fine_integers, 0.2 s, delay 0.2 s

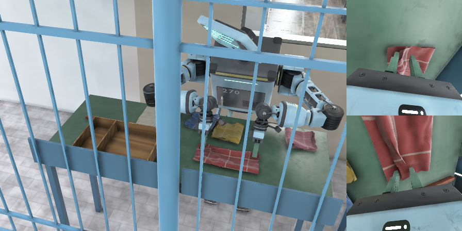R 507 -120 31, 36 2 -93, 93 1 36, 28. L 498 127 29, 36 -3 -93, 93 0 36, 28. Base. Camera 1865 113 1170, -79 -22 -58, -27 96 0
50745,-12011,3059,20173,20358,3907,2833,49762,12739,2909,20180,20019,3495,2847,0,0,0

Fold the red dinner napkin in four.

50696,-12006,4837,20996,21055,2309,3233,49820,12738,4613,20981,20950,2320,3247,0,0,1
